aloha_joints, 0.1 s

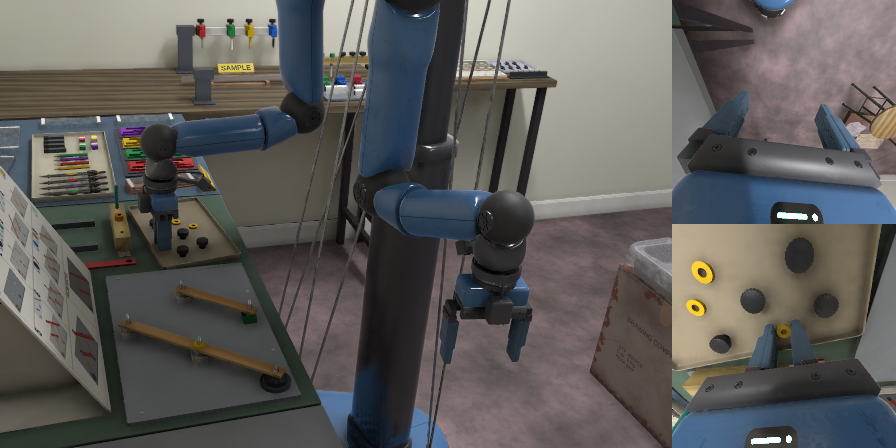R joints -1 -13 104 0 -91 5, 352 -209 816, 0 0 -100, 7 100 0, 23. L joints 90 -10 123 0 -113 -20, 80 498 938, 0 0 -100, -94 34 0, 94. Torso joints 770. Base. Camera 754 1192 1604, -45 -77 -45, -88 47 7
[1.570, -0.168, 2.142, 0.000, -1.974, -0.351, 1.00, -0.023, -0.227, 1.810, 0.000, -1.583, 0.096, 0.25, 0.770, 0.000, 0.000, 0.000]

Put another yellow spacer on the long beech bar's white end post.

[1.570, -0.168, 2.142, 0.000, -1.974, -0.351, 1.00, -0.023, -0.227, 1.810, 0.000, -1.583, 0.096, 0.15, 0.771, 0.000, 0.000, 0.000]
